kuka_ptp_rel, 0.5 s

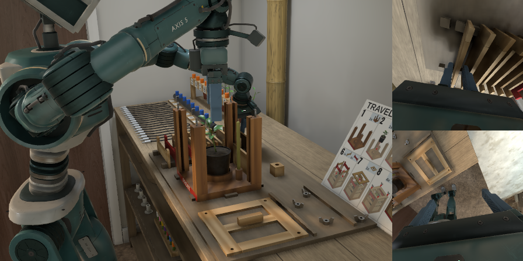R joints 126 56 -97 96 113 -111 43, 423 -299 396, -1 0 -100, 0 -100 0, 110. L joints 94 41 -122 59 95 -75 -55, 555 430 78, -7 25 -97, -95 -30 -1, 22. Torso joints 469. Base. Camera 375 -1131 638, 1 94 -33, 100 -3 -4

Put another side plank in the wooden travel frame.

L: PTP_REL {A1 -0.11, A2 -0.05, A3 0.05, A4 -0.13, A5 -0.01, A6 0.05, A7 -0.06}
L: GRIP(0.3)
